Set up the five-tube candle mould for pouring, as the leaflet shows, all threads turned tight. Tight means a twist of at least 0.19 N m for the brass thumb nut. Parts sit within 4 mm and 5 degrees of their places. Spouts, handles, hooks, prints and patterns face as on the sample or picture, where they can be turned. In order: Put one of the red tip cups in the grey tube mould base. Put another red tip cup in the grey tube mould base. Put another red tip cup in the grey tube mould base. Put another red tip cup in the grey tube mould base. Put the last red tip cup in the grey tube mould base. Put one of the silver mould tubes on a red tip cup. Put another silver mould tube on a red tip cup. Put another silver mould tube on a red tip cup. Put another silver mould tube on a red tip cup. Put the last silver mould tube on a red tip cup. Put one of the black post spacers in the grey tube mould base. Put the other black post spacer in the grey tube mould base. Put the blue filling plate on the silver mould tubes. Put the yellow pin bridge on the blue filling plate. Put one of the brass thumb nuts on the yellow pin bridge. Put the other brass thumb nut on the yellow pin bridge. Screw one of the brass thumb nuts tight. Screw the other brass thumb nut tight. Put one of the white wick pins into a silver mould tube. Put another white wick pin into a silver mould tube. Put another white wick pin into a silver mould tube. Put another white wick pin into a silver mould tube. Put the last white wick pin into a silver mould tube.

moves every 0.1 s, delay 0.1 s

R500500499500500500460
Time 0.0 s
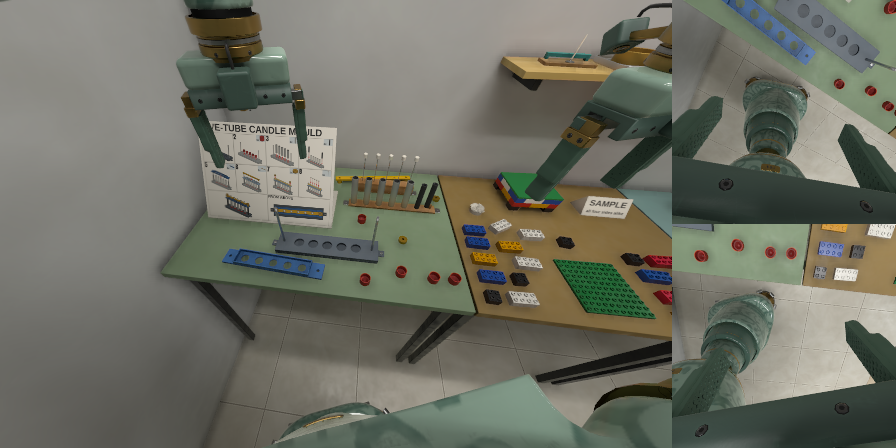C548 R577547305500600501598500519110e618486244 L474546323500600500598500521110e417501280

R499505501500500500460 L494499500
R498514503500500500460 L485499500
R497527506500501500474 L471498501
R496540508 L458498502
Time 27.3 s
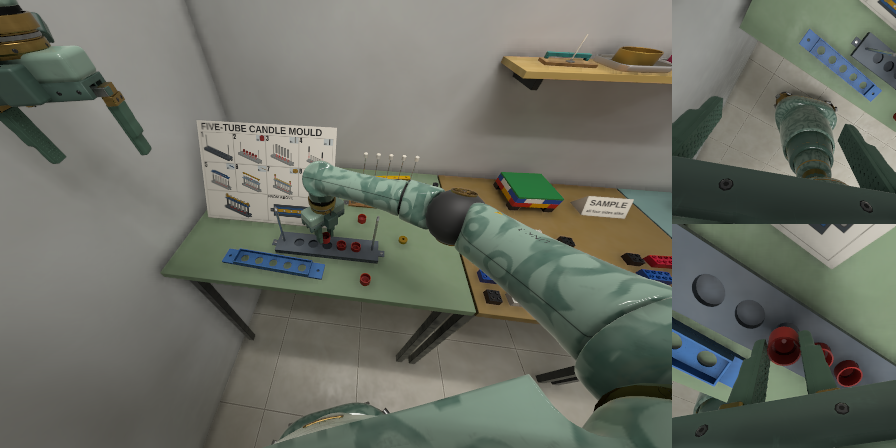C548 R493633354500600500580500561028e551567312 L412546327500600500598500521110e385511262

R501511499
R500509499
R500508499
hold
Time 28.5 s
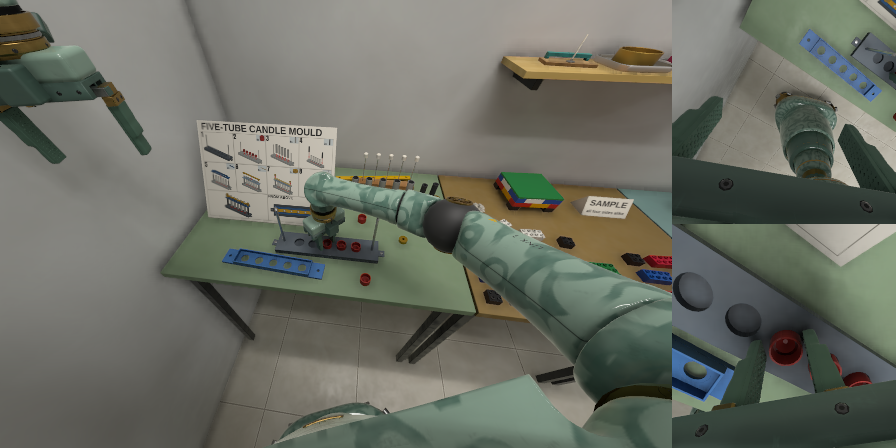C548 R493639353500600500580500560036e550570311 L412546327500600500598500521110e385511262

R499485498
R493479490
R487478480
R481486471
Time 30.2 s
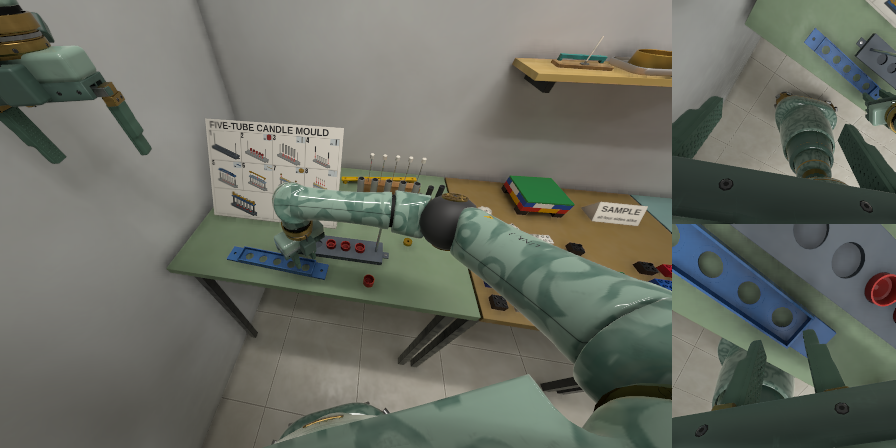C548 R480631332500600500580500560036e549569311 L412546327500600500598500521110e385511262

B507480566
B507480566
B507481562
B506484553
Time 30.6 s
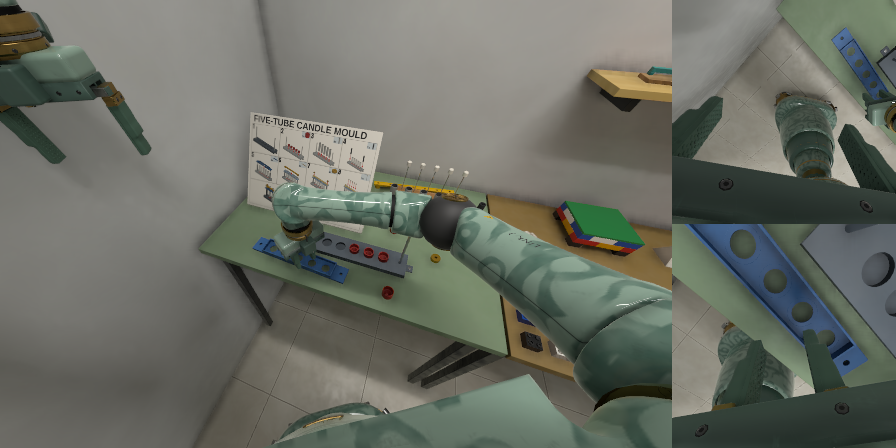C548 R480631332500600500580500560036e547569313 L412546327500600500598500521110e385511260

B504488540
B502493523
hold
hold
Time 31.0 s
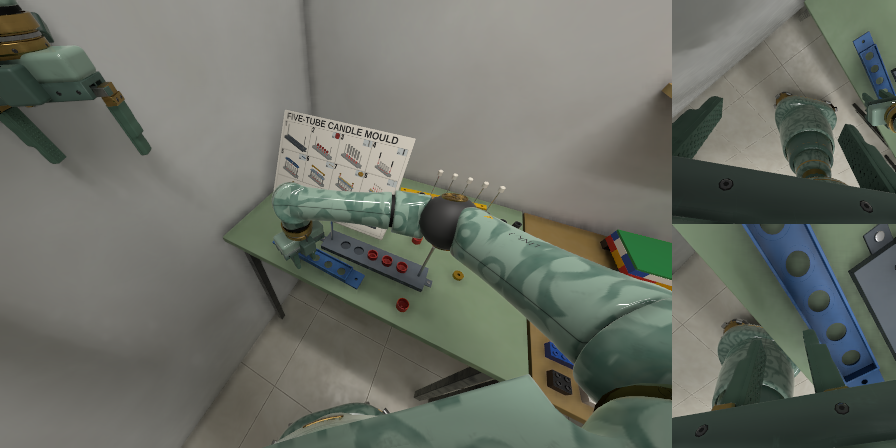C548 R480631332500600500580500560036e548569311 L412546327500600500598500521110e385511262

hold
hold
hold
R508499496500501500507
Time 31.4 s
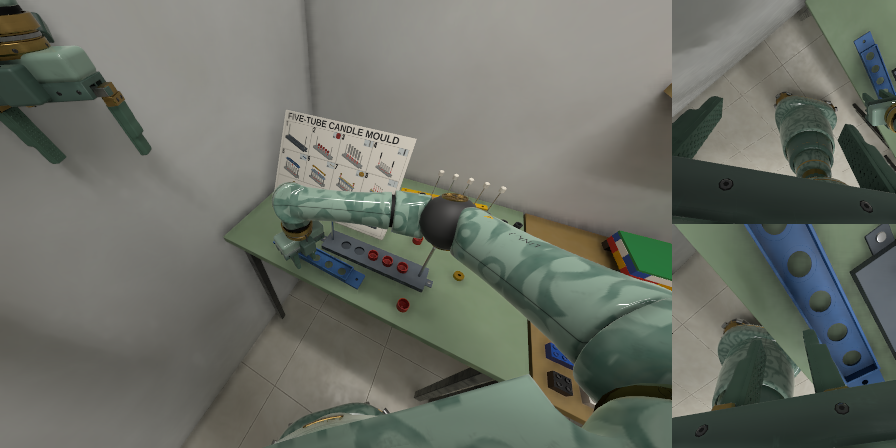C548 R480631332500600500580500560036e548569311 L412546327500600500598500521110e385511262

R517499493500503500500
R529499488500505500500
R539499484500506500500
R545499481500507500500
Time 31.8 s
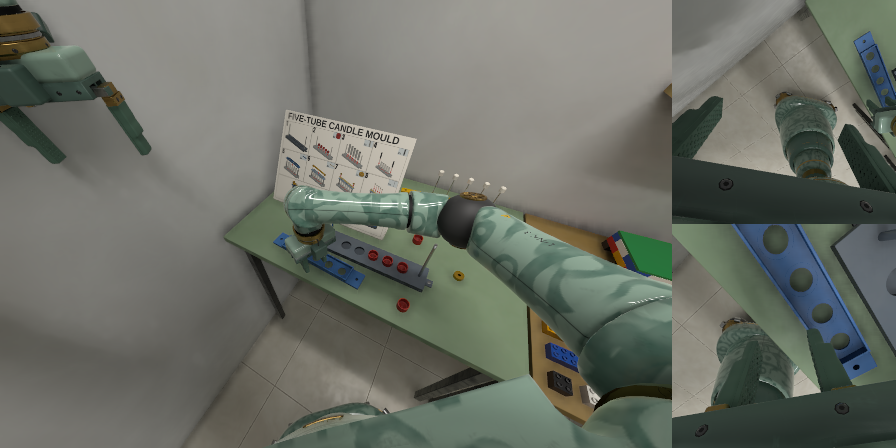C548 R489630328500600501583500556043e556569312 L412546327500600500598500521110e385511262

R548500480500508500500
R549500480499508500500
R549500479499508500500
R549501479499508499500
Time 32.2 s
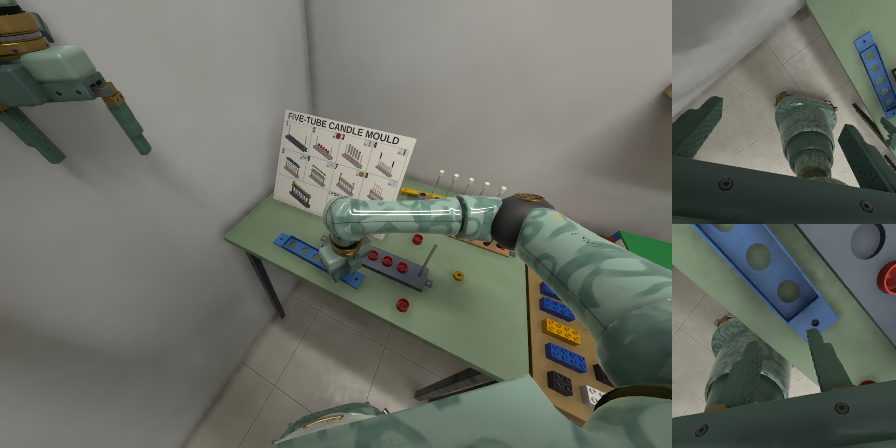C548 R509630320499600501589500547043e578568310 L412546327500600500598500521110e385511262

R549501479499508499500
R548501480499508500500
R547502480499508500500
R541502483500507499500
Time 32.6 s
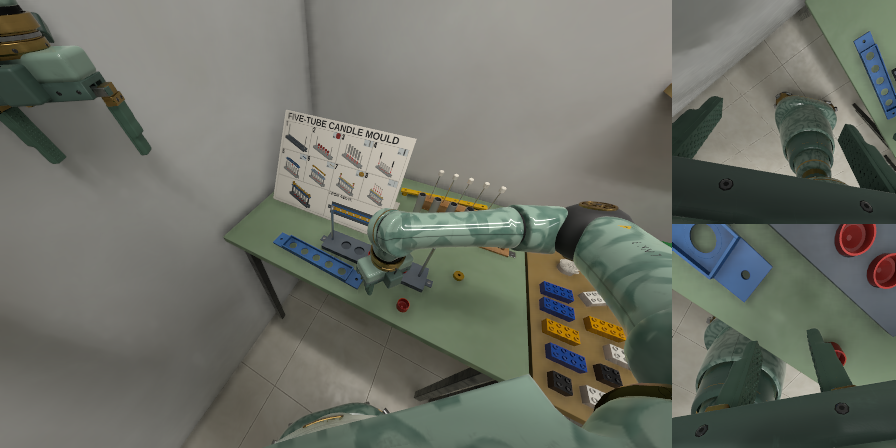C548 R529631311499600500593501536043e598566302 L412546327500600500598500521110e385511262

R533502486500505499500
R523501490499503500500
R515500494499502500500
R507500497
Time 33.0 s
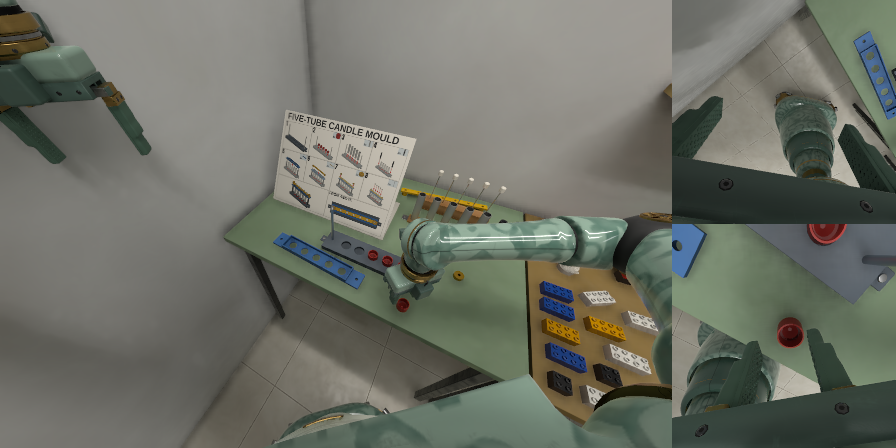C548 R542631306499600500596501529043e611563294 L412546327500600500598500521110e385511262

hold
R500500499
hold
hold
R500505499
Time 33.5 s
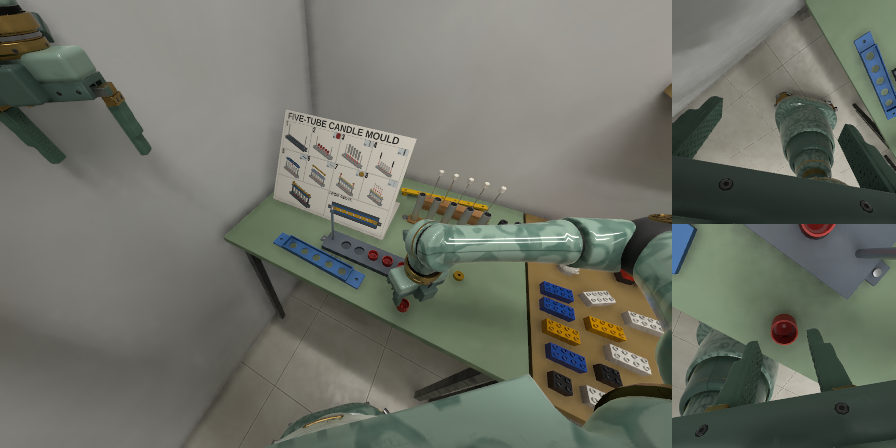C548 R543631305500600500596500529043e613563292 L412546327500600500598500521110e385511262

R500512499
R500517499
R500518499
R500515499
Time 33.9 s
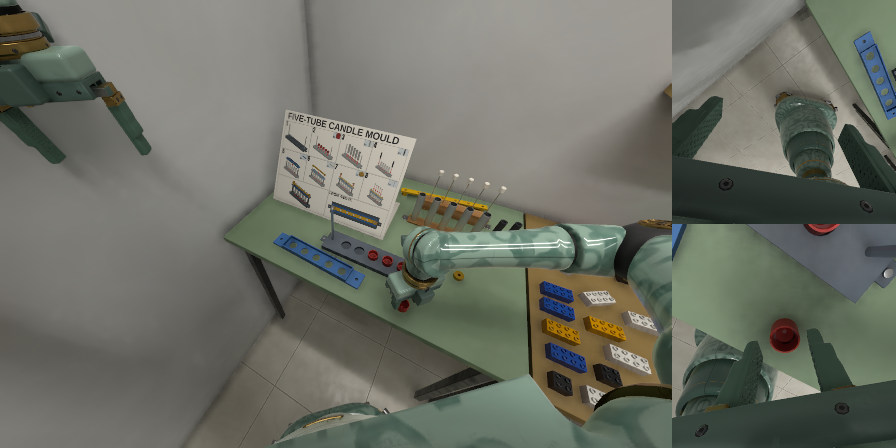C548 R543637305500600500596500529043e612565292 L412546327500600500598500521110e385511262

R500511499
hold
hold
hold
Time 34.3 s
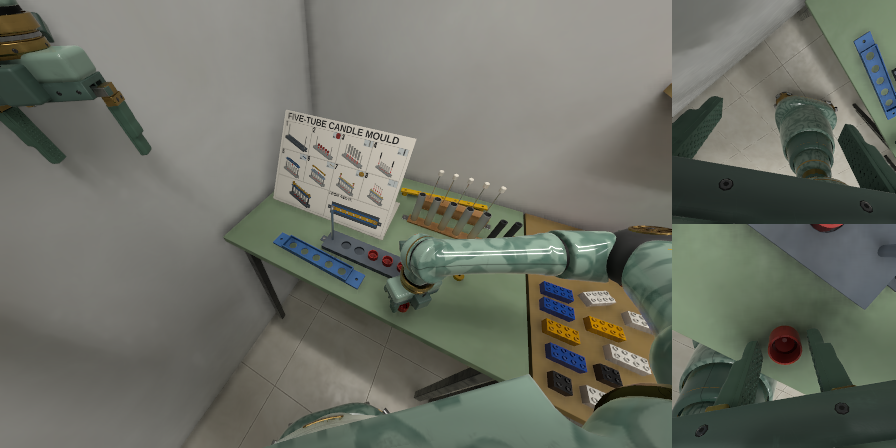C548 R543641305500600500596500529043e611567291 L412546327500600500598500521110e385511262

R500500500500500500482
hold
hold
hold
R500495500500500500496
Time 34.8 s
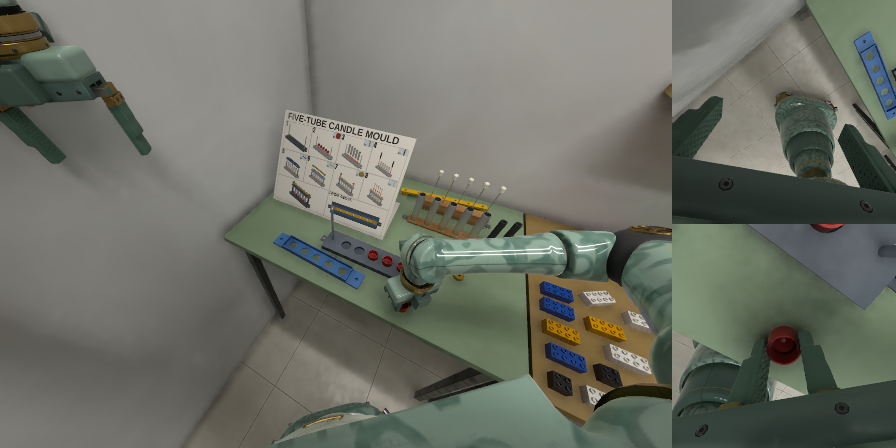C548 R543641305500600500596500529029e611567291 L412546327500600500598500521110e385511262

R500487500
R495481508
R488480521
R481483533
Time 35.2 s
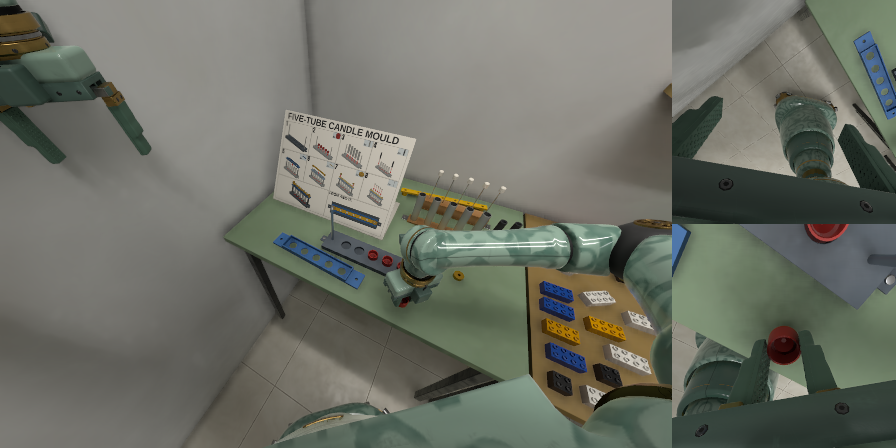C548 R541635308500600500596500529028e611565293 L412546327500600500598500521110e385511262

R476488541
R474491544
R474492545
R474493544
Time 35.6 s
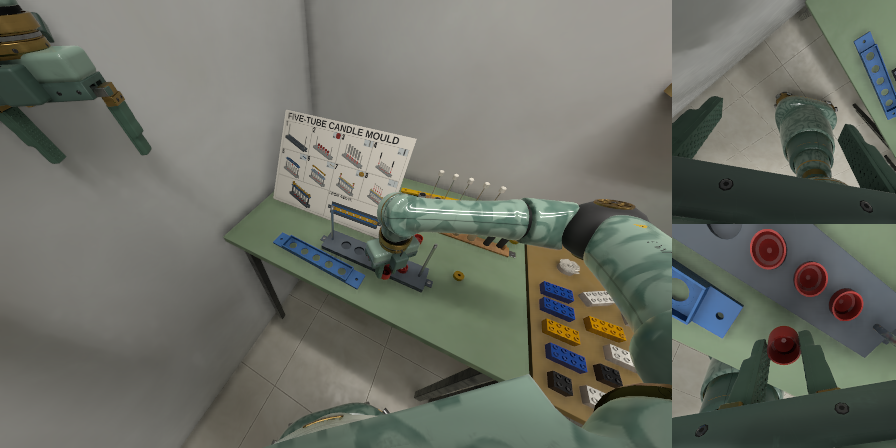C548 R532630325500600499596500529028e601564302 L412546327500600500598500521110e385511262

R474494544
R477496540
R481498534
R485500525
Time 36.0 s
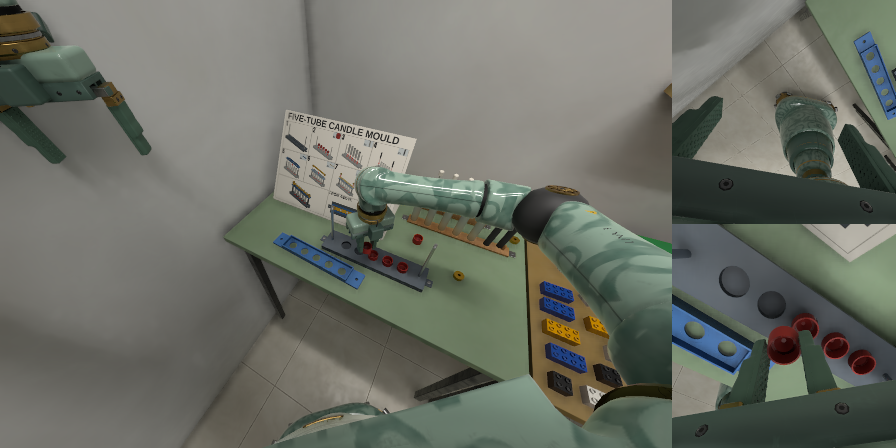C548 R521628343500600499596501529028e586563309 L412546327500600500598500521110e385511262

R490501517
R495501510
hold
hold
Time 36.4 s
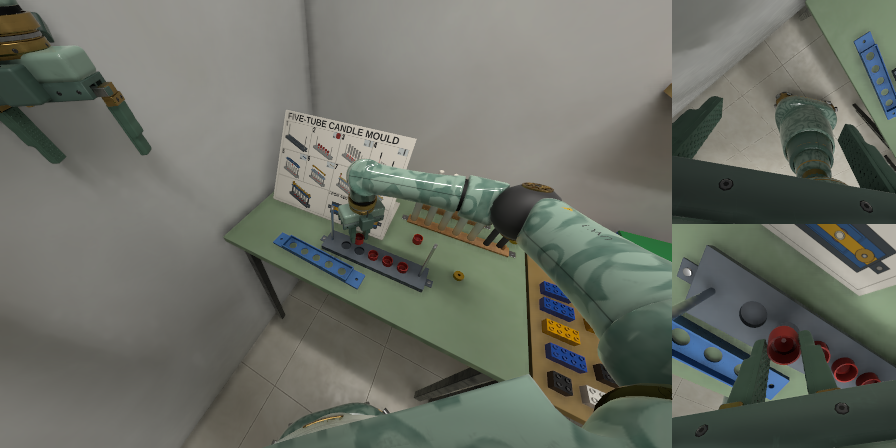C548 R517629350500600500596500529028e578564312 L412546327500600500598500521110e385511262

hold
hold
R501505497
R502511494
R502513492
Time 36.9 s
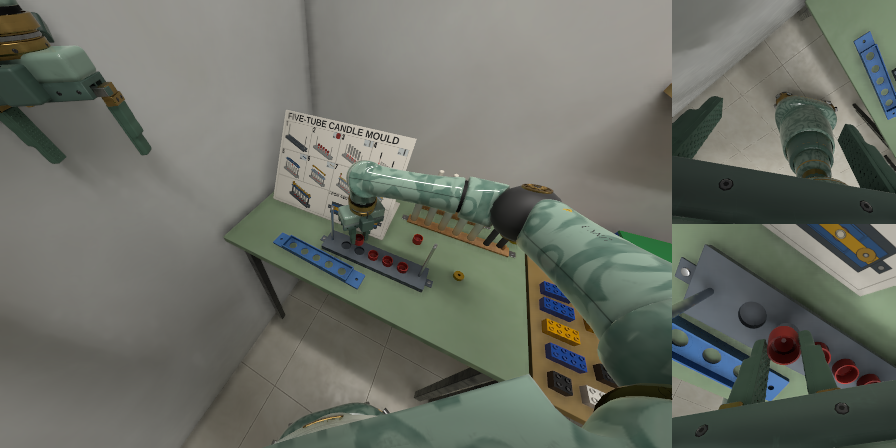C548 R518631349500600500596500529028e578565311 L412546327500600500598500521110e385511262

R502514493
R502513495
R501511498
R501509499
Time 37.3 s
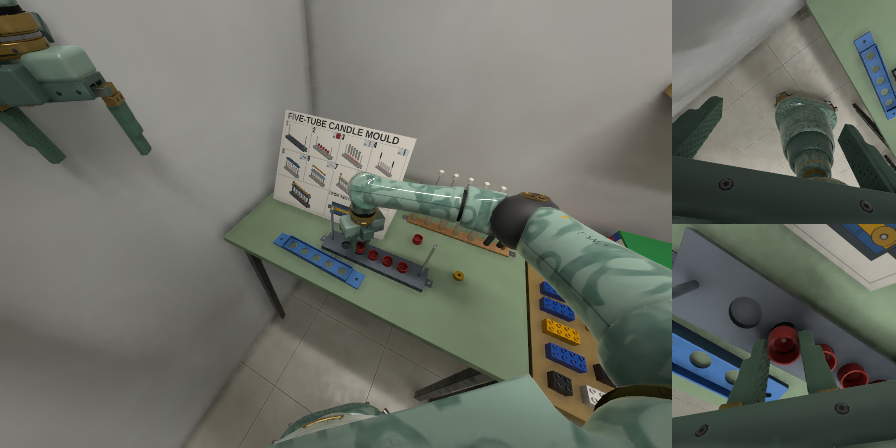C548 R518636347500600500596500529028e579567310 L412546327500600500598500521110e385511262

R500507499
R500504499
hold
hold
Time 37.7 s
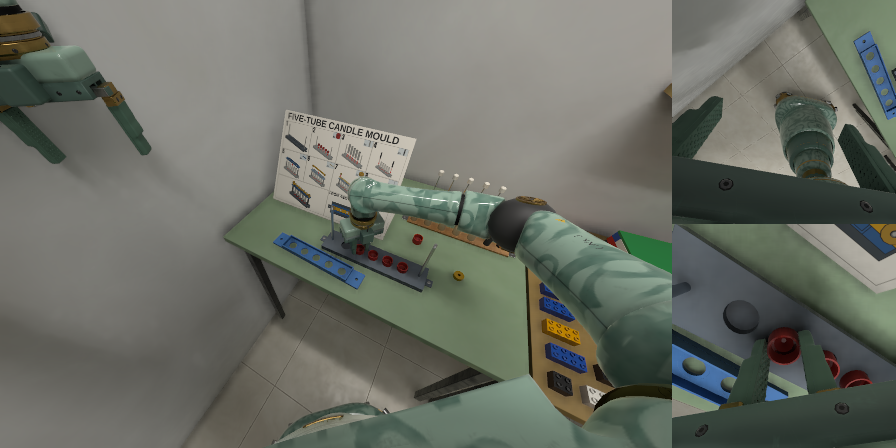C548 R518639347500600500596500529028e578569309 L412546327500600500598500521110e385511262

hold
hold
R500500499500500500510
R500500499500500500508
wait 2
R500494500
